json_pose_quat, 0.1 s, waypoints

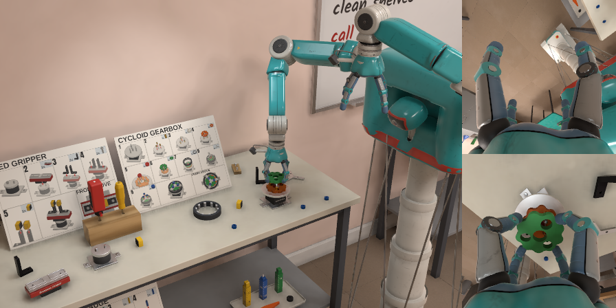R 318 -412 113, 0 0 -100, -99 -15 0, 72, tips 0 -42 123, 40 0 123, 0 43 123, -42 0 123. L 409 92 607, 0 0 -100, 0 -100 0, 126, tips 0 73 123, 73 0 123, 0 -73 123, -73 0 123. Base. Camera 1421 1078 1151, -46 -76 -45, -85 52 -1
{"right": {"position": [0.318, -0.412, 0.113], "rotation": [0.001, 0.757, -0.653, -0.001], "gripper": 0.072, "thumb": [0.000, -0.042, 0.123], "index": [0.040, 0.000, 0.123], "middle": [0.000, 0.043, 0.123], "ring": [-0.042, 0.000, 0.123]}, "left": {"position": [0.409, 0.092, 0.607], "rotation": [0.000, -1.000, 0.000, 0.001], "gripper": 0.126, "thumb": [0.000, 0.073, 0.123], "index": [0.073, 0.000, 0.123], "middle": [0.000, -0.073, 0.123], "ring": [-0.073, 0.000, 0.123]}, "base": [0.000, 0.000, 0.000]}

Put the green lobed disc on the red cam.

{"right": {"position": [0.318, -0.412, 0.103], "rotation": [0.001, 0.760, -0.650, -0.001], "gripper": 0.056, "thumb": [0.000, -0.037, 0.122], "index": [0.032, 0.000, 0.122], "middle": [-0.003, 0.031, 0.122], "ring": [-0.029, 0.000, 0.121]}, "left": {"rotation": [0.000, -1.000, 0.000, 0.000]}, "base": [-0.001, 0.000, -0.001]}
